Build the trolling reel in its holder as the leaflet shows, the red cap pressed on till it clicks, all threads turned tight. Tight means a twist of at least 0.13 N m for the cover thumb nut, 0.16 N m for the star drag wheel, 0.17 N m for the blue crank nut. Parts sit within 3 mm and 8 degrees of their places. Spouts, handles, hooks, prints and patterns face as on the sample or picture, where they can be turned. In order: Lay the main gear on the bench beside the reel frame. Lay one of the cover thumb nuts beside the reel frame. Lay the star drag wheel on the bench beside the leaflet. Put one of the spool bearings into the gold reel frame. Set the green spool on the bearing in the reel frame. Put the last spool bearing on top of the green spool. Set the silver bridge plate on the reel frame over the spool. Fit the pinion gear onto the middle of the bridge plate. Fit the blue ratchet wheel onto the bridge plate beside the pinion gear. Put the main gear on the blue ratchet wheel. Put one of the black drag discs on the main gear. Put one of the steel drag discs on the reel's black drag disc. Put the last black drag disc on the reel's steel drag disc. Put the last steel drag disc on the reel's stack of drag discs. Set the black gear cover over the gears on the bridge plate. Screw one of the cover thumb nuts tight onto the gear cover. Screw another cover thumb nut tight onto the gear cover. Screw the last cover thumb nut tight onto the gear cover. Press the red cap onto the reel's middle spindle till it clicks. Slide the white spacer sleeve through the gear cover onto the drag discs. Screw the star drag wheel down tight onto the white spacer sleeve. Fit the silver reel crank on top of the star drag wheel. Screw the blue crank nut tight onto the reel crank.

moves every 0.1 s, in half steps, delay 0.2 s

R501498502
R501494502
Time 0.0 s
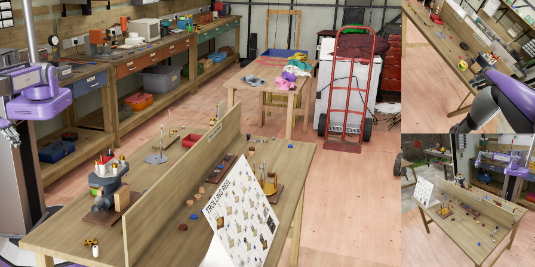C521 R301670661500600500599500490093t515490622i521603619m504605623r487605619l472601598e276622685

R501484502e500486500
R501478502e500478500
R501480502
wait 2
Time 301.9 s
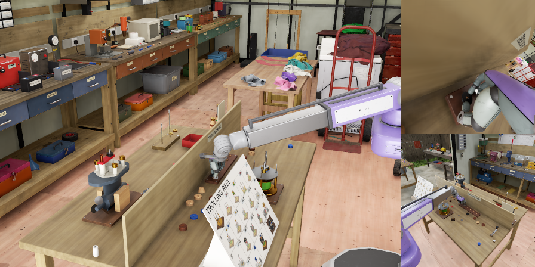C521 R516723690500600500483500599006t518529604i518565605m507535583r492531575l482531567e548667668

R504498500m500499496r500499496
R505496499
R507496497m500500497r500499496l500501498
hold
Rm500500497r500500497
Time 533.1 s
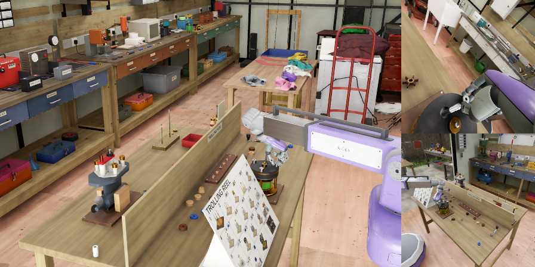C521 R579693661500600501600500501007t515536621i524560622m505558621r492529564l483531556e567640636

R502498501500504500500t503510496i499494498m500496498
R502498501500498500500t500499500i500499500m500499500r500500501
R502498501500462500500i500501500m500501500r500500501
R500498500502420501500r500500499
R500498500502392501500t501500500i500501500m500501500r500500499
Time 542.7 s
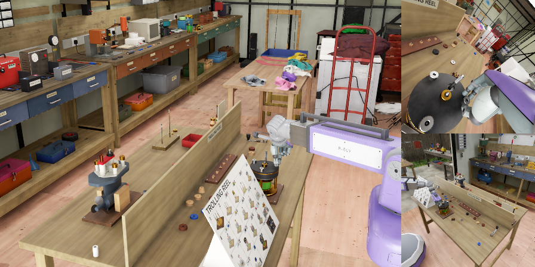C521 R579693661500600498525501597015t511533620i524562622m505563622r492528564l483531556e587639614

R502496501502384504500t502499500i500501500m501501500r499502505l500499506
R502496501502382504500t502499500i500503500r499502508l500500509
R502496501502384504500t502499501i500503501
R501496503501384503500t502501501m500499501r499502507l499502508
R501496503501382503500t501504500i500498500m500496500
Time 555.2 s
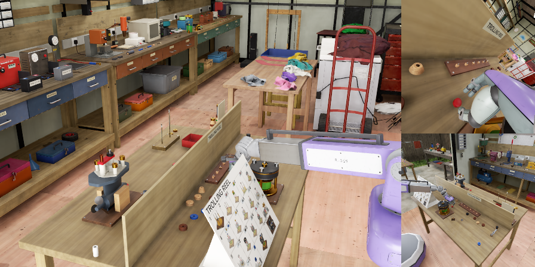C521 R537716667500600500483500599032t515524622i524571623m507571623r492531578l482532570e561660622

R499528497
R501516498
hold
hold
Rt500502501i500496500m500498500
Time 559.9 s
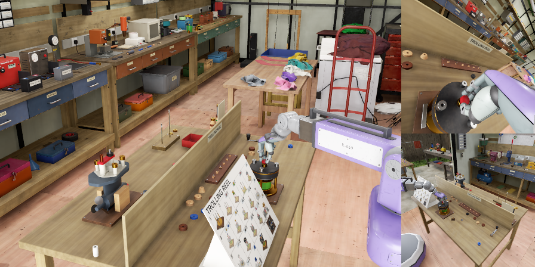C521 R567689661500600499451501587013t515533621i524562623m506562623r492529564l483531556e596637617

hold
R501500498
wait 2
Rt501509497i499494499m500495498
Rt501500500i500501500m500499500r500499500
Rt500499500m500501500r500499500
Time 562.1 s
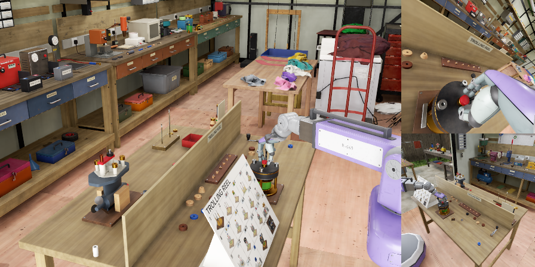C521 R568690661500600499451501587031t514525622i523570623m506571623r491533581l482532570e597637617

Rt500504500i500493499m500495500
Ri500494499m500495500
Rt500503500i500495499m500495500
Rt500503500m500495500
Rt500504500i500496499m500495500
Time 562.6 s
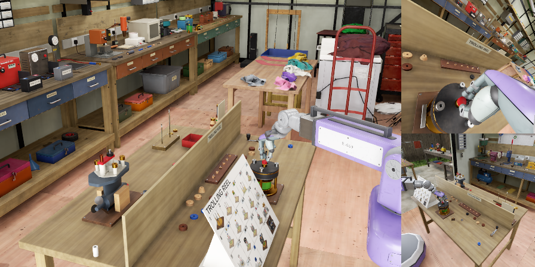C521 R568686661500600499451501587017t515530622i523561623m506564623r492532579l482532570e597634617

R501500498t500504500m500494500
R501502498t500504500m500494499
R501506498t500504500i500498499m500494499
R500510500t500504500i500498499m500494499
R500512500t500504500m500496500
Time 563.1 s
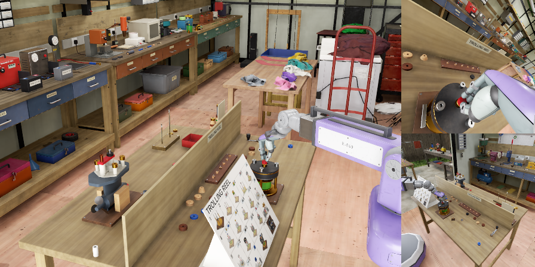C521 R568687661500600499451501587005t515535622i523555621m506556623r492532579l482532570e597635617

R501516498t500504500i500505501
R501518498500500500500t500504500i500506502
R501522498t500505500
hold
Ri500499500
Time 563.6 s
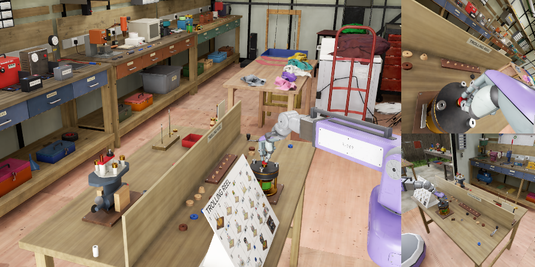C521 R568688661500600500451500587000t516539622i523556621m506548620r492532579l482532570e597636617

Ri500496499
hold
Ri500496499
R500512500t499497499i500501500m500512503
R500498500t499492499i500506502m500517503
R500490500t499487499i501511502m500522503
Rt500484499i500515501m500526502
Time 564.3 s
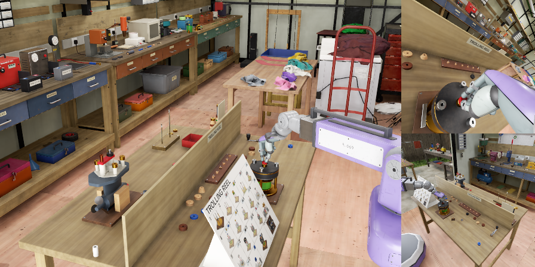C521 R568688660500600500451500587000t515540622i524557622m506549620r492532579l482532570e597636617

R500494500t500490500i500511501m500522500
Rt500495500m500505500
R500498500i500501499m500496500
Rt500501500i500499499m500492500
R500504500m500495500
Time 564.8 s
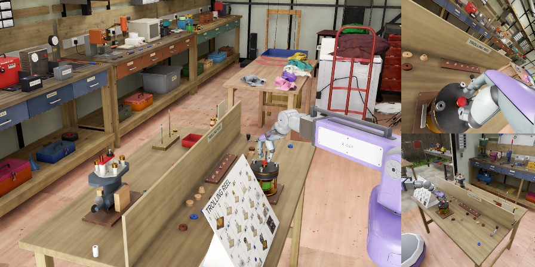C521 R567687661500600500451501587036t515524622i524572624m506578623r492532579l482532570e597635617

R501510498i500499500
R500514500
R500514500
R500510500
hold
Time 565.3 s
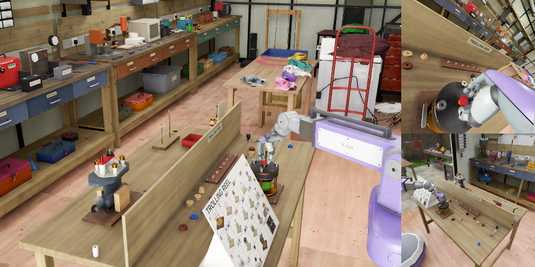C521 R567689661500600499451501587031t515525622i524571623m506571623r492532579l482532570e597636617

hold
Rr500499499
hold
Ri500498500m500499500
Rt500504500i500494500m500495500
Rt500507500m500492500
Rt500510500i500494499m500495500
Rt500503500i500494499m500495500
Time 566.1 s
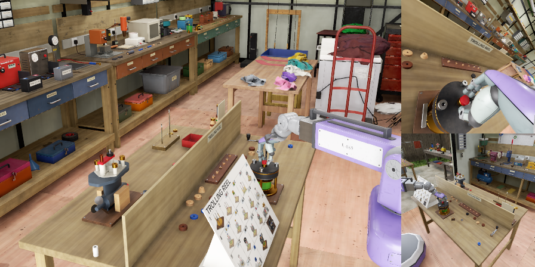C521 R567690661500600500451501587026t515526622i524567623m506568623r492531579l482532570e597637617

Rt500503500m500496500
Rt500501499i499499500m500498499r500500498
Rt501502499i499500500m500500499r500499497l500500498
R501500498r500499496
Rr500499496l501500497
Rt500501500m500499500
Rr500499497
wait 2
R500494500
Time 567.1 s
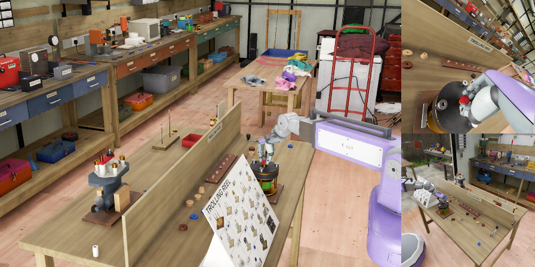C521 R567690661500600500451501587017t515532622i524564623m506564623r492530574l483532566e597637617

R500490500
Ri500498500m500498500
Rt500502500
hold
Rt500502499i500498499m500498499
Rt500503499
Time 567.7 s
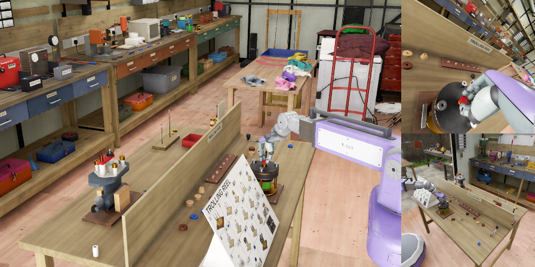C521 R567689661500600499451501587016t515532622i524564623m506563623r492530574l483532566e597636617

Rt500501500i500499500m500499500r500500499
Rt500499500m500501500r500500501
R501498498i500501500r500499500
Rt500498500i500502500m500502500r500500499
Ri500502500r500500499
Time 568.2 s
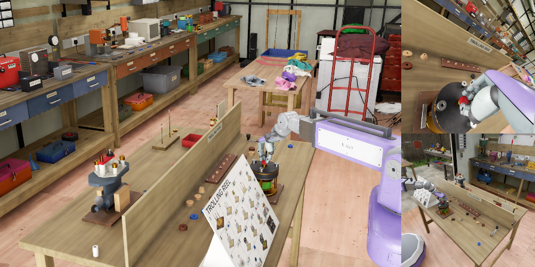C521 R567689661500600500451501587015t515533622i524563623m506563623r492530574l483532566e597636617

Rt500498500i500502500m500502500
Rt500495500i500506500m500505500r500500501l500500501
Rt500494500i500506500m500506500r499501502l500500502
Rr499501502
Rr499501502l500501502
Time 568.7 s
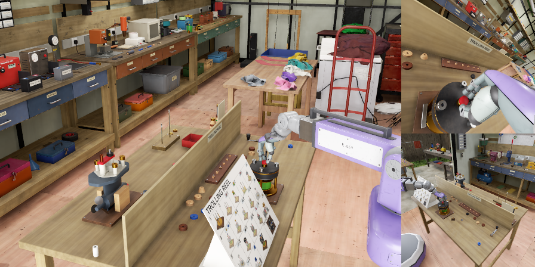C521 R567689661500600499451501587021t515530622i524566623m506566623r492530574l483532566e597636617

Rl500501502
Rr500500501l500501502
hold
Rl500500502
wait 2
R492476493
R478456482
R450452459
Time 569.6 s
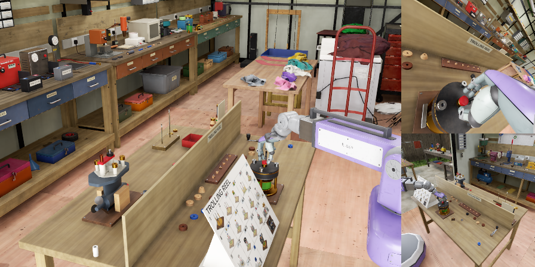C521 R567688661500600499451501587031t515525621i524571623m506571623r491531578l482532570e597636617

R427464438
R412476425
R411484419
R411492419
R412496418
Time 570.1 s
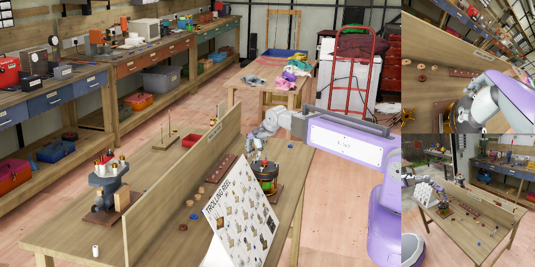C521 R554680650501600500451500587031t515525621i524571623m506571623r491531578l482532570e586629608

R413496416
R415496412
R419494410
R422494407
R428492406
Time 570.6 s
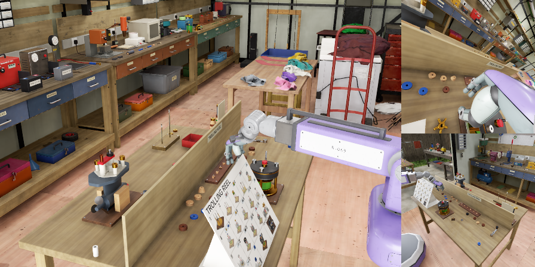C521 R530678627501600500451500587031t515525622i524571623m506571623r491531578l482532570e568628591

R431490401
R436486400
R441484395
R447482394
R449480393
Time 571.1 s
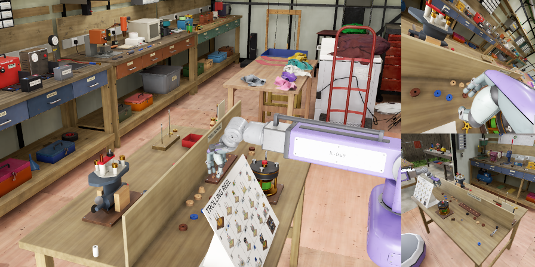C521 R513676603501600500451500587031t515525622i524571623m506571623r491531578l482532570e553627572

R454480389
R459478389
R462478387
R463476390
R464478388
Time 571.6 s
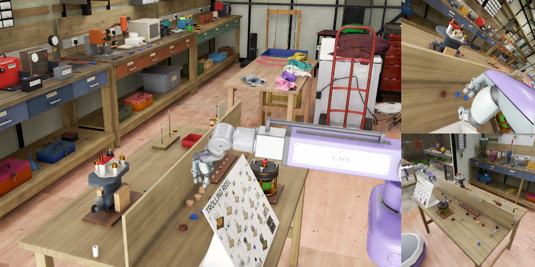C521 R502672578500600500451500587031t515525622i524571623m506571623r491531578l482532570e543623550

R465478394
R470482413
R476488435
R488494465
hold
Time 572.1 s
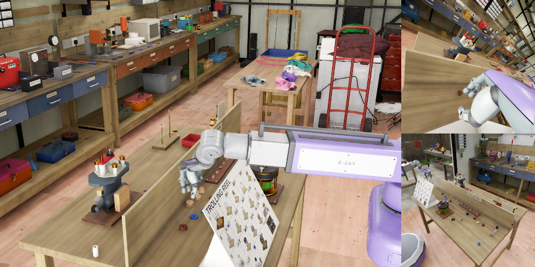C521 R492667550500600500451500587031t515525622i524571623m506571623r491531578l482532570e534619528

hold
hold
R502498501
hold
R502496504
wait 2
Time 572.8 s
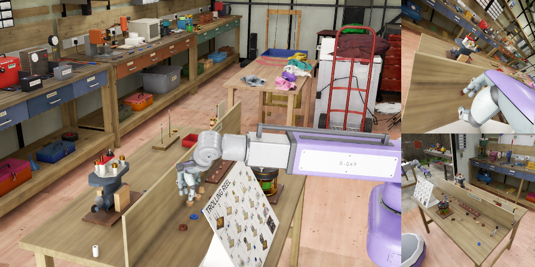C521 R491666547500600500451500587031t515525622i524571623m506571623r491531578l482532570e533618525

hold
B500499500
B504493500
B511482500
B519469500
B526458501
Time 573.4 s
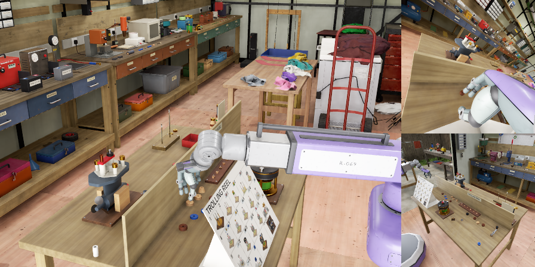C521 R491666548500600500451500587031t515525622i524571623m506571623r491531578l482532570e533618526

B530451501
B532448501
B532448500
B530452500
B524461500
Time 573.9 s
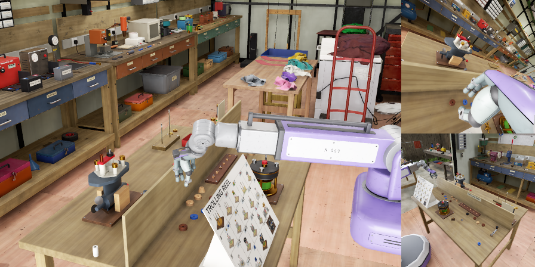C521 R487666570500600500451500587031t515525622i524571623m506571623r491531578l482532570e528618550

B517472501
B509485501
B506493500
B511493499
B521486500
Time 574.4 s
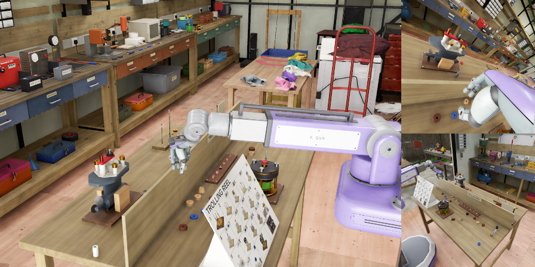C521 R482666593500600499450501587031t515525622i524571623m506571623r491531578l482532570e524618570

B533477500
B542470500
B548466500
B553463500
B554463500
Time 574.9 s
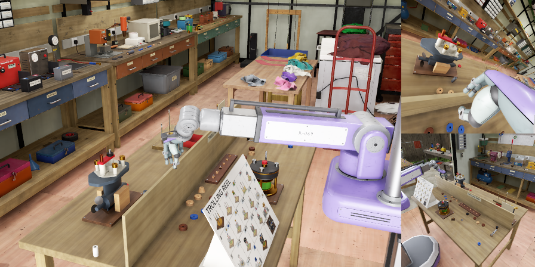C521 R475666603500600500450500587031t515525622i524571623m506571623r491531578l482532570e516618583

B554462500
B551464500
B546468500
B538474500
B527481500
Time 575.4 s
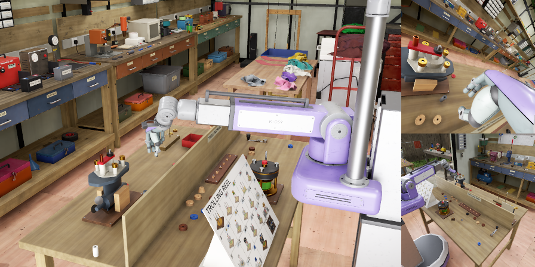C521 R454666633500600500450501587031t515525622i524571623m506571623r491531578l482532570e497618610

B517488500
hold
hold
hold
hold
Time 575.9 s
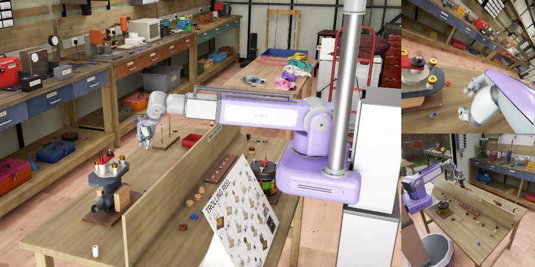C521 R446666646500600499450501587031t515525622i524571623m506571623r491531578l482532570e488618623

hold
hold
hold
R503514488500488500500i500499500m500499500
R503532472500474500500
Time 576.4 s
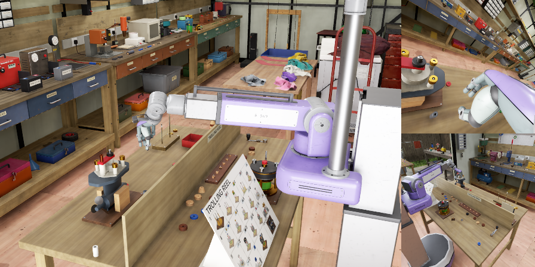C521 R446666645500600500450500587031t515525622i524571623m506571623r491531578l482532570e488618623

R501544456500464500500
R497546447499460502500
R490546436499460502500
R486546429499460502500
R482546422500460500500
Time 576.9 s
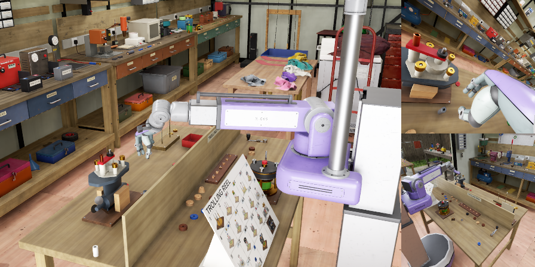C521 R445674638501600500433500574030t515525622i524570623m506570623r491531578l482532570e492624620

R480546416498458499500
R474544410497458501500
R473544409497458501500
R471540408499460502500
R473540409499460502500
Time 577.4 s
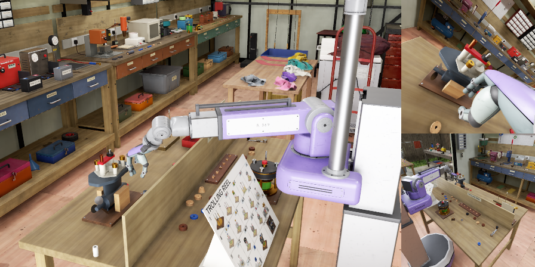C521 R441685620501600500413501550030t515525621i524570623m506570623r491531578l482532570e491634610

R472536411499458502500
R471534413497458501500
R467530415497458501500
R468526418497460501500
R467520422500458500500
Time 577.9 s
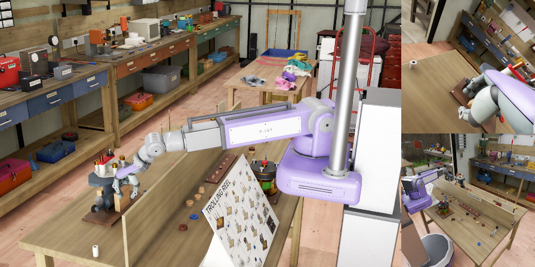C521 R434695597500600501401500517030t515525622i524570623m506570623r491531578l482532570e485643599

R467514427500458500500
R465508430497458501500
R465504437497460501500
R468504444497460501500
R471506448497458501500
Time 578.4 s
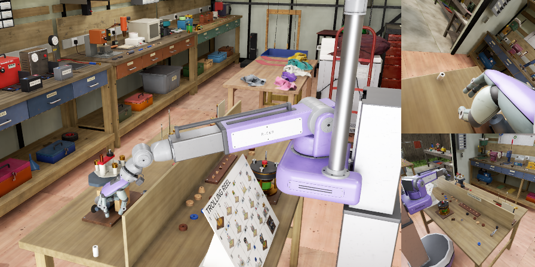C521 R424701576500600501402501478030t515525622i524570623m506570623r491531578l482532570e475647591

R474510450497458501500
R477512453498458499500
R477516456500460500500
R478516459499460502500
R480518463497462501500
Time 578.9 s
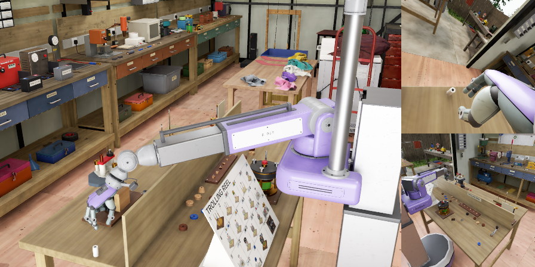C521 R417704562500600500416500446030t515525622i524570623m506570623r491531578l482532570e463650587

R485514470498466499500
R492508481498480499500
hold
R502498501
R502498501500500500500
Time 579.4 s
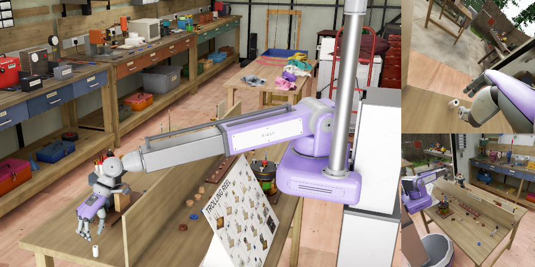C521 R412708554500600500435500424030t515525622i524570623m506570623r491531578l482532570e452654584

R502498501
R503504499500494500500
R504518500499484502500
R505532499499478502500
R507538500502476501500
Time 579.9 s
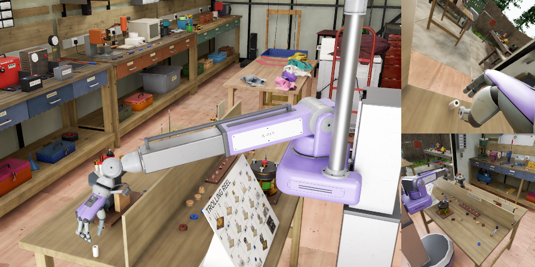C521 R413709554500600500437500422030t515525622i524570623m506570623r491531578l482532570e452654584

R505536499500482500500
R505534499500490500500
R503524499500496500500
R502512501
hold
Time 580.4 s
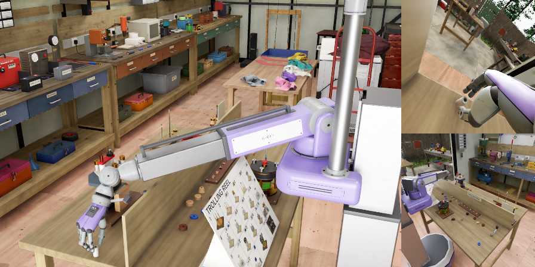C521 R413719553500600500449500414030t515525622i524570623m506570623r491531578l482532570e449662585

hold
Rt500502501i500496500m500496500
Rt500504501i500494500m500495500
Rt500504500i500494500m500495500
Rt500505500i500493499m500495500
Rt500505500i500494499m500495500
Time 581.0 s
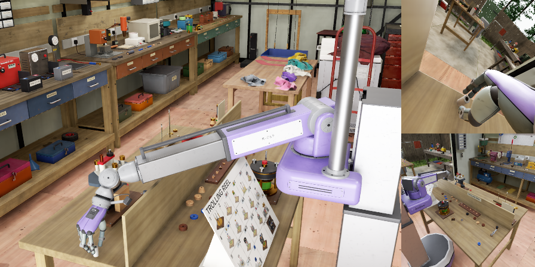C521 R413720553500600500449500414025t515526622i524567623m506567623r491531578l482532570e448664585

Rt500505500i500495499m500495500
Rt500505500m500495500
Rt500505500i500498500
Rt501505498i499499500m500498499
Rt501511495i499495498m500496497r500499497l501500497
